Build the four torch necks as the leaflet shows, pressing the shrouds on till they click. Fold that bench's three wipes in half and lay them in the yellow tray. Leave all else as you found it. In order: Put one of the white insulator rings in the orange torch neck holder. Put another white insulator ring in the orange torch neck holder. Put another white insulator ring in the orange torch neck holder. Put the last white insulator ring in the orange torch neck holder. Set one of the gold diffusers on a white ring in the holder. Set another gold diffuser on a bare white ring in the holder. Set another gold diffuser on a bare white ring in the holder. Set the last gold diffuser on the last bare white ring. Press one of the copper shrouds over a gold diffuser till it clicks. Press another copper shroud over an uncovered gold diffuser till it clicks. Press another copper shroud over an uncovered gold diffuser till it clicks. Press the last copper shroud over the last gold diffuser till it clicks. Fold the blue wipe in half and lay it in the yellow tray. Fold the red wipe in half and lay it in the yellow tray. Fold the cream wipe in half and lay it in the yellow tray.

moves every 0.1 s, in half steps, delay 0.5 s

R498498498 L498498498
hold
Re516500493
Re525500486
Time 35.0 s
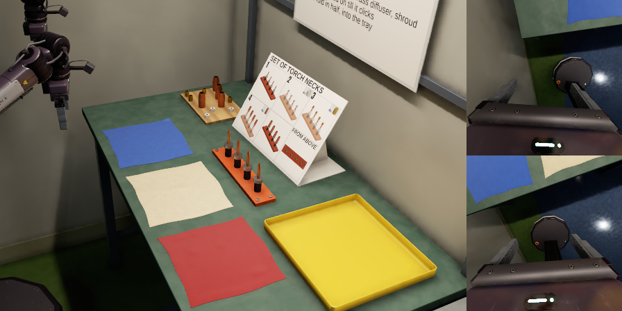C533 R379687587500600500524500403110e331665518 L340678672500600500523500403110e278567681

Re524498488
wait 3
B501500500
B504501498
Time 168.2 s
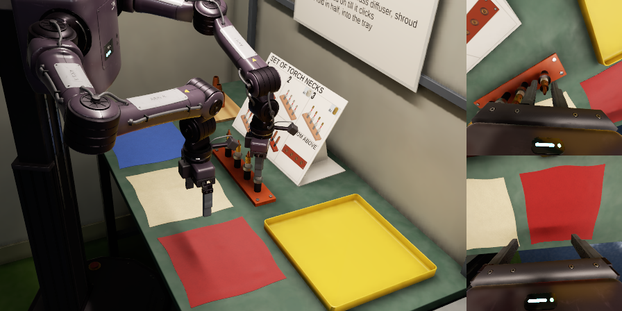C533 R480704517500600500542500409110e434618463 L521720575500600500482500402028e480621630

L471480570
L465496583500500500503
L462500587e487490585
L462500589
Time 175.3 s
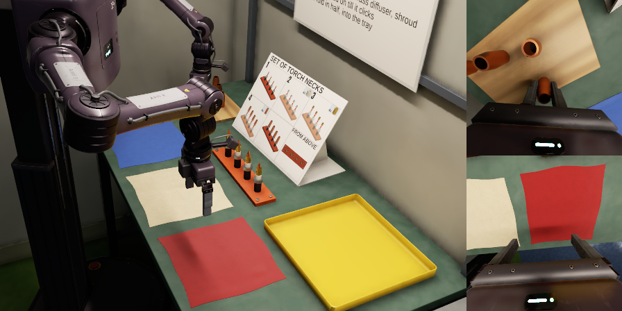C533 R480704517500600500542500409110e434618463 L472733708500600499482499402026e417613715

L507436473
L513458450
L519476426
L523484417
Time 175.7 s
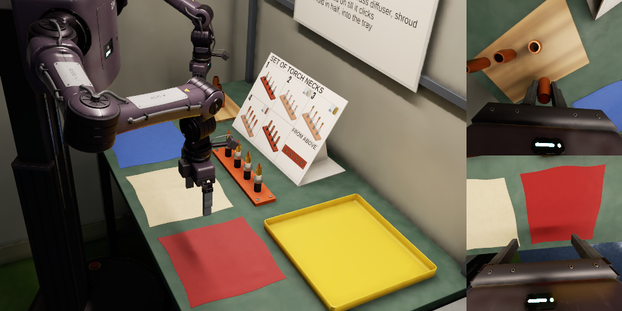C533 R480704517500600500542500409110e434618463 L472720708500600500483500402026e408612715

L524488415
L524488415
L523488417
L523488417
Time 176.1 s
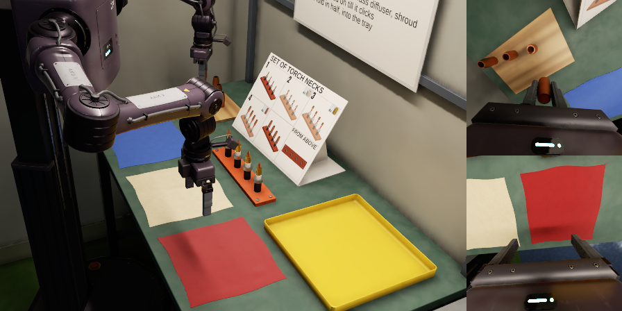C533 R480703517500600500542500409110e434618463 L473707702500600500483500402025e406611715

L521488416
L523488417
L525488417
L523494417
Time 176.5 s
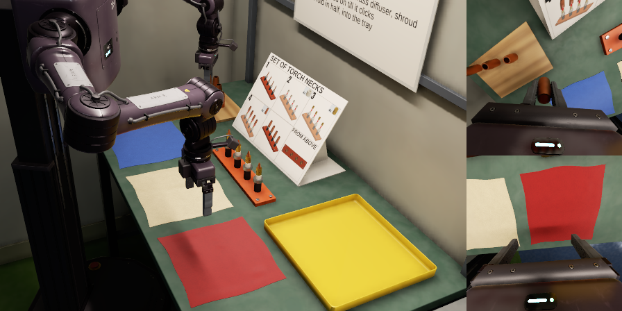C533 R480704517500600500542500409110e434618463 L479704684500600500483500402025e417611715

L523498417
L523500417e580498453
L525502417e579494447
L525502417e575494442
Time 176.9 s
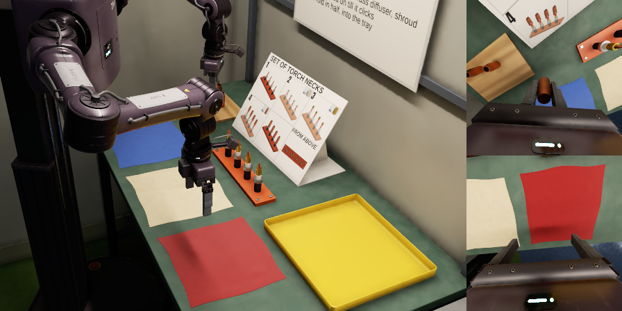C533 R480704517500600500542500409110e434618463 L485702665500600500483500402025e432610711

L523502419e572490438
L521502427500500498500e562492440
L519502438
L512500457
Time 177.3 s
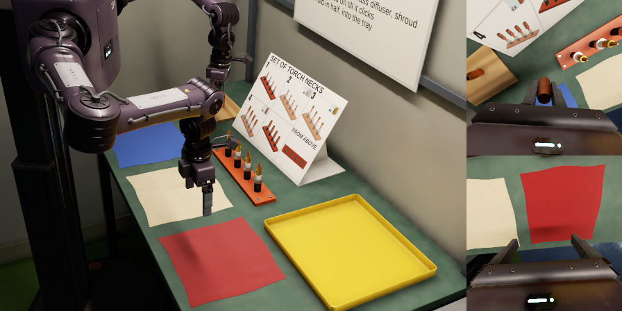C533 R480704517500600500542500409110e434618463 L491702647500600500483500402025e448610703

L505498474
L500498490
hold
hold
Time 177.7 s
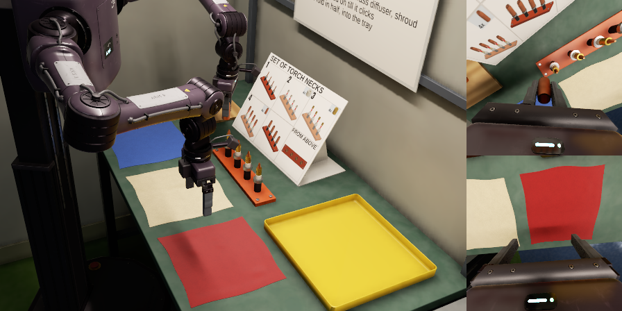C533 R480704517500600500542500409110e434618463 L497703627500600500483500402025e465609687

hold
hold
hold
hold
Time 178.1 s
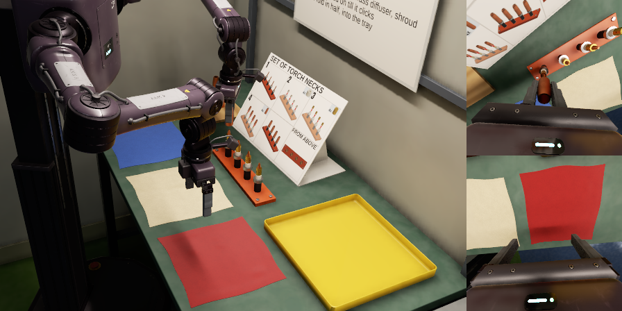C533 R480704517500600500542500409110e434618463 L498703622500600500483500402025e468609684

L497500504
hold
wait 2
L500506502
L500516502
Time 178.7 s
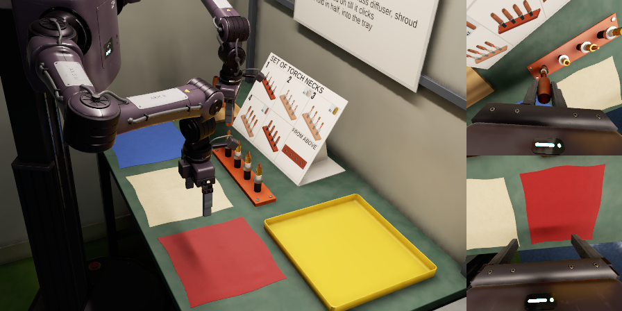C533 R480704517500600500542500409110e434618463 L499703622500600500483500402025e467609684

L498522502
L498522502
L498516500
L498510500
hold
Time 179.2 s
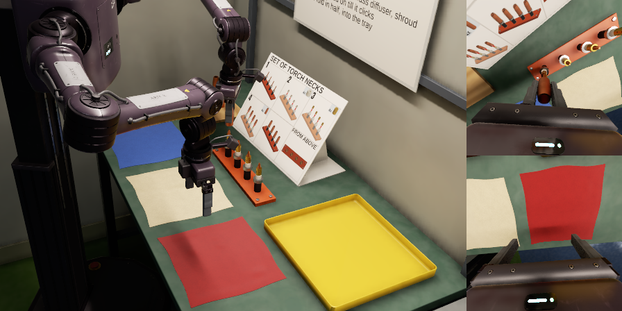C533 R480704517500600500542500409110e434618463 L499704623500600500483500402025e467610684

hold
hold
L498502502
L498506502
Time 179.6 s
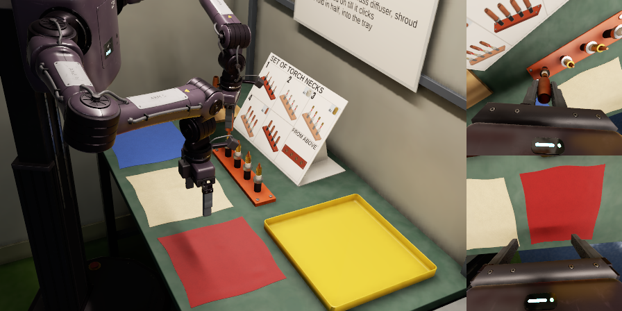C533 R480704517500600500542500409110e434618463 L499709623500600500483500402025e468612684

L498508502
L498510500
L496510499
L496508501
L498508502
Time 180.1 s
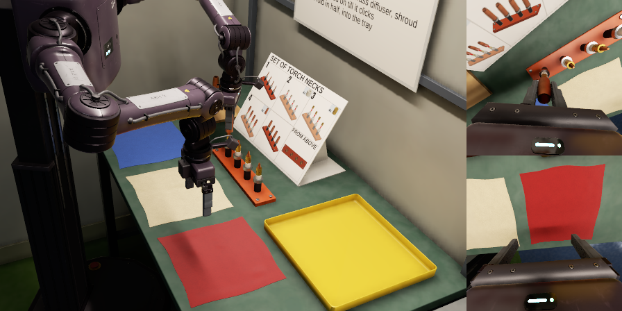C533 R480704517500600500542500409110e434618463 L499710623500600500483500402025e468613684

L498510500
L498510500
L498508502
L498508502
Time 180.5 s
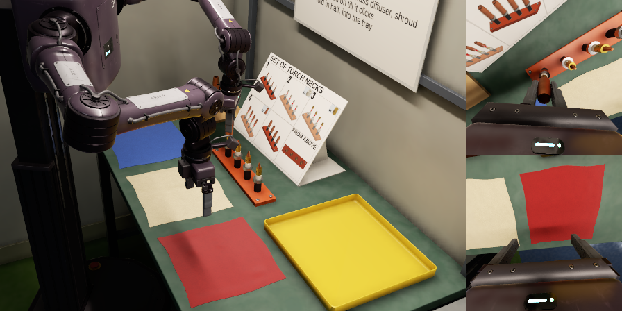C533 R480704517500600500542500409110e434618463 L499712623500600500483500402025e468614683

L498510502
L498510502
L498508500
L498508500
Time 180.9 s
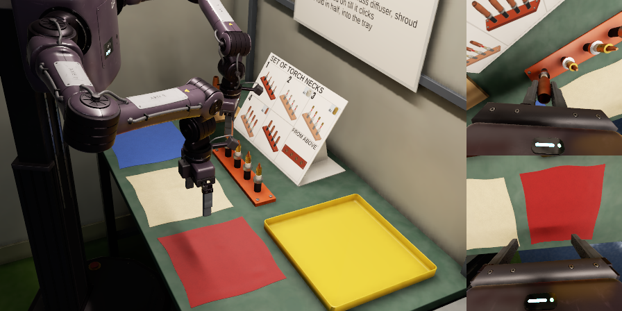C533 R480704517500600500542500409110e434618463 L499715623500600500483500402025e468615683

L498508500
L498508502e508496489
L498510502e505500493
L498508500500502500500
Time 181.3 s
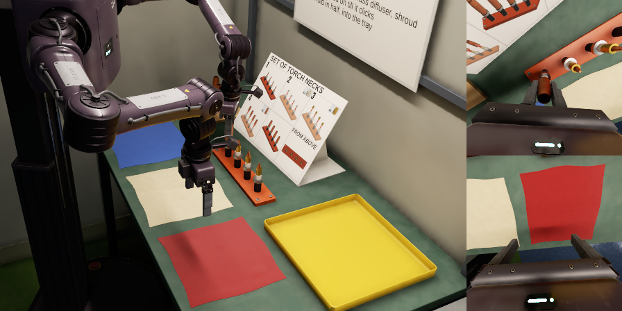C533 R480704517500600500542500409110e434618463 L499717623500600500483500402025e468616682

L498508502
L498506502
hold
hold
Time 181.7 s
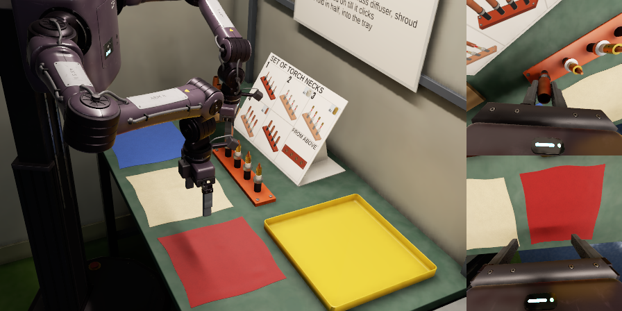C533 R480704517500600500542500409110e434618463 L499720623500600500483500402025e469616682

L498500502500500500493
hold
hold
L498500502500500500504
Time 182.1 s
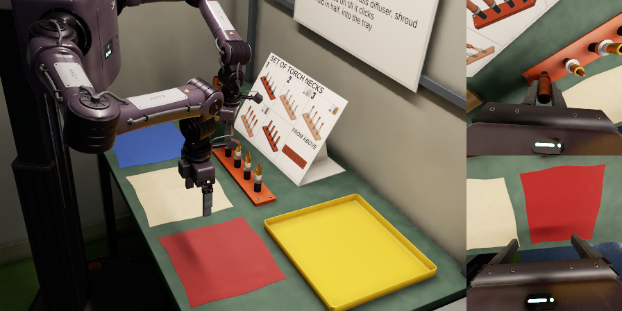C533 R480704517500600500542500409110e434618463 L499721622500600500482500402025e469618681

hold
hold
hold
hold
hold
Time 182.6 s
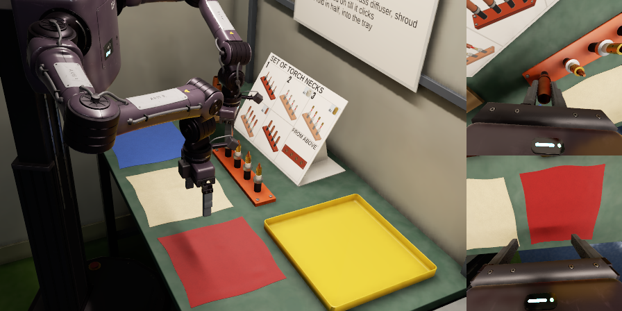C533 R480704517500600500542500409110e434618463 L499721622500600500482500402024e469618681

hold
L498502502
hold
L498504502
L498506502
hold
L498508502
L498510502
L498512502
hold
L497512504
L497514504
hold
L497514504
hold
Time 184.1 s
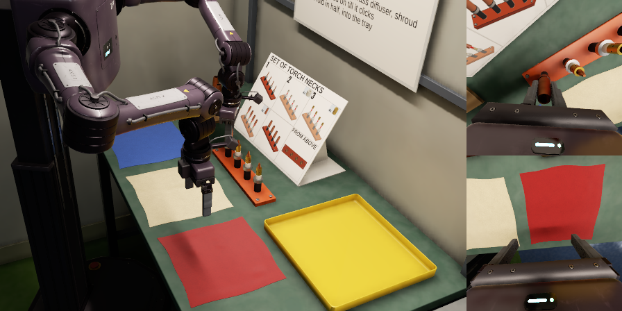C533 R480704517500600500542500409110e434618463 L499722622500600500482500402025e469618681

hold
hold
L495510503
L495506503
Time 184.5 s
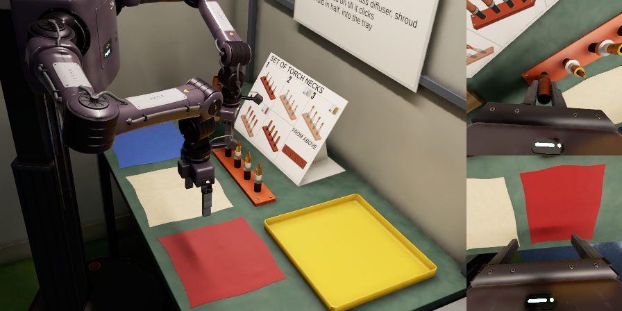C533 R480704517500600500542500409110e434618463 L499722622500600500482500402025e469618681

L495504503
L495500503
L497498504
L497496504
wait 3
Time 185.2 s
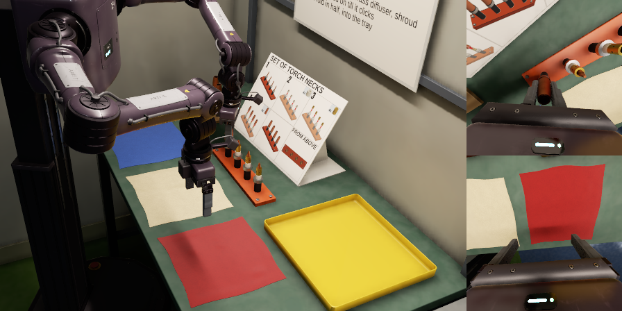C533 R480704517500600500542500409110e434618463 L499722622500600500482500402024e469618681

hold
hold
L498498502
hold
hold
hold
L498498502
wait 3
L498498502500500500513
